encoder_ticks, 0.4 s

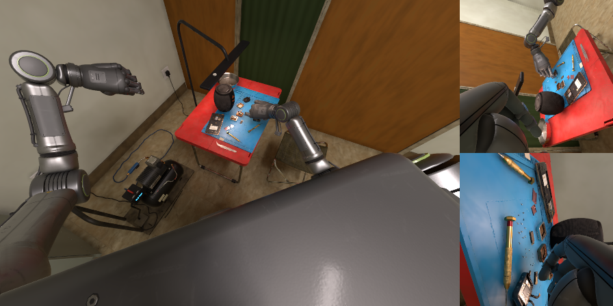R joints 10 27 107 34 -61 -62, 661 -384 25, 57 -36 -74, 52 85 -1, 26, tips 20 25 128, 20 86 129, 8 52 88, -12 48 78, -26 46 71. L joints 46 23 92 74 -92 -85, 731 152 263, 58 -31 -75, 36 93 -11, 11, tips 18 -35 148, 18 -77 150, 7 -52 88, -12 -48 78, -26 -46 71. Torso joints 380. Camera 119 -23 654, 49 -17 -85, -33 -94 0
2167,2352,3262,2437,1350,1341,26,20,25,128,20,86,129,8,52,88,-12,48,78,-26,46,71,2569,2308,3097,2893,1004,1078,11,18,-35,148,18,-77,150,7,-52,88,-12,-48,78,-26,-46,71,380

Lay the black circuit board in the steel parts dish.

2178,2363,3261,2460,1331,1337,25,20,27,128,20,84,129,8,52,88,-12,48,78,-25,46,71,2569,2308,3098,2893,1004,1078,11,18,-35,148,18,-77,150,7,-52,88,-12,-49,78,-25,-47,70,380
